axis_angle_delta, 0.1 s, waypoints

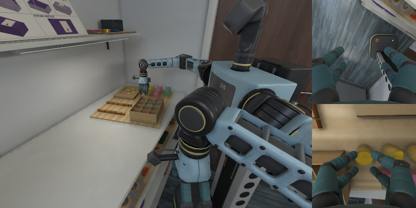R 429 -521 85, 0 0 -100, -33 -94 0, 24, tips 18 -20 130, 19 21 130, -19 20 130, -19 -20 130. L 331 330 209, 0 0 -100, 0 -100 0, 76, tips 19 46 131, 19 -46 131, -19 -46 131, -19 46 131. Base. Camera 423 534 555, -7 -87 -48, -100 8 1

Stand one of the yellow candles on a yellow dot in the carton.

right position: -0.1 0.0 0.0; rotation: -0.35 0.92 -0.14 0.3; gripper: 0.6; thumb: 0.1 1.1 -0.3; index: 0.0 -1.5 -0.5; middle: 0.0 -1.6 -0.5; ring: 0.0 1.5 -0.5
left position: 0.1 -0.1 0.0; gripper: 7.6; thumb: 0.0 0.0 0.0; index: 0.0 -0.1 0.1; middle: 0.0 -0.1 0.0; ring: 0.0 0.0 0.0
base: 0.0 0.0 0.0
